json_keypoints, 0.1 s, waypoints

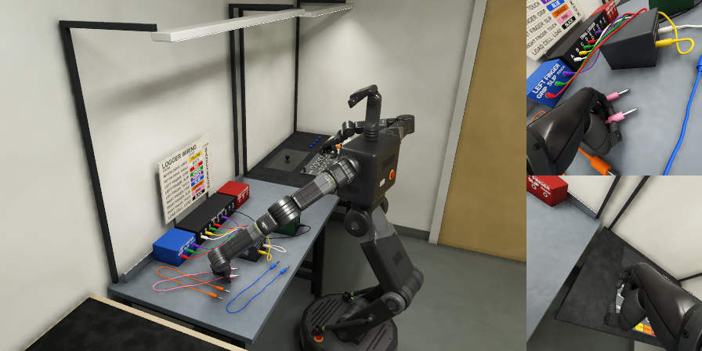R 399 -386 1000, 0 0 -100, 100 8 0, 16, tips 17 25 106, 17 69 107, 6 44 74, -10 40 66, -22 39 60. L 288 624 819, -10 -14 -98, -81 59 0, 0, tips 17 -36 105, 19 -57 107, 7 -45 63, -10 -42 56, -22 -42 51. Base. Camera -676 1623 1947, 55 -71 -43, -79 -61 -1
{"right": {"points": [398.4, -385.4, 1120.3, 380.7, -387.1, 1000.3, 416.9, -384.1, 1000.4], "thumb": [16.9, 25.0, 106.4], "index": [17.0, 68.8, 107.5], "middle": [6.2, 43.7, 74.3], "ring": [-10.1, 40.4, 66.0], "little": [-21.6, 39.1, 59.5]}, "left": {"points": [300.4, 641.1, 937.2, 279.7, 630.3, 819.1, 296.1, 618.2, 819.0], "thumb": [17.0, -35.7, 104.9], "index": [18.8, -57.2, 107.2], "middle": [6.6, -44.8, 63.1], "ring": [-10.1, -42.3, 55.8], "little": [-22.0, -41.7, 50.7]}, "base": [0.0, 0.0, 0.000]}

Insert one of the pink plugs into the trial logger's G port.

{"right": {"points": [399.0, -385.8, 1120.3, 380.8, -387.1, 1000.3, 417.2, -383.9, 1000.3], "thumb": [16.8, 24.5, 106.3], "index": [16.8, 68.7, 107.2], "middle": [5.9, 43.8, 74.9], "ring": [-10.2, 40.4, 66.3], "little": [-21.2, 39.1, 59.8]}, "left": {"points": [311.3, 650.2, 987.4, 286.8, 634.6, 870.5, 304.2, 624.8, 869.9], "thumb": [20.4, -55.5, 92.4], "index": [23.1, -36.2, 92.7], "middle": [6.6, -44.3, 63.4], "ring": [-10.6, -43.3, 55.5], "little": [-21.5, -41.2, 50.9]}}
